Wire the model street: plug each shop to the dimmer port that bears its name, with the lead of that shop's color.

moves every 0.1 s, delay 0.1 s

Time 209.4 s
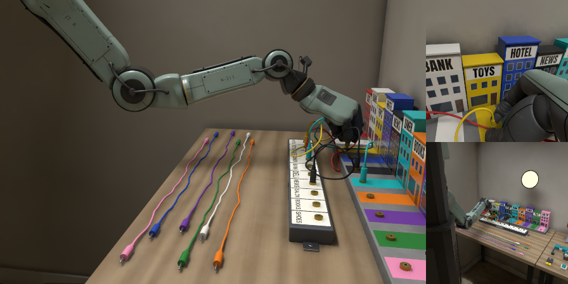C516 R587568492540585536570497429001t520541649i522570650m508553589r487548580e455535485

Rt501511496i501489496m500500498r500500498
R500501500t502521492i503480491m500499496r500500496
Rt503528489i505474488
R499501499m500500496r500500496
R499501498t503526490m500500496r500500497
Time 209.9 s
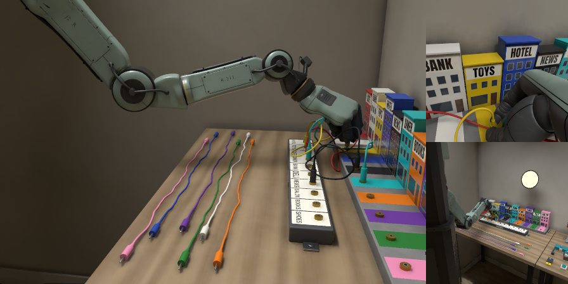C516 R587568492540584536570497429000t519543648i522567650m508552586r487548576e455535485

R499502499m500500496r500500497
Rt503527490m500500496r500501497
R500503500
Ri505475489m500500496r500501497
hold
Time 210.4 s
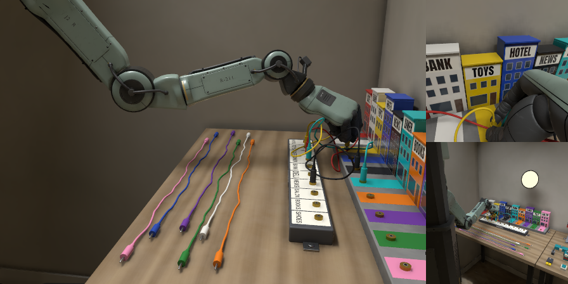C516 R587568492540584536570496429000t520543648i522567650m508552580r487549572e455536485

Ri505474489m500501497r500501497
hold
R499506499
R499509500t503527489m500501499r500502499
R499512500
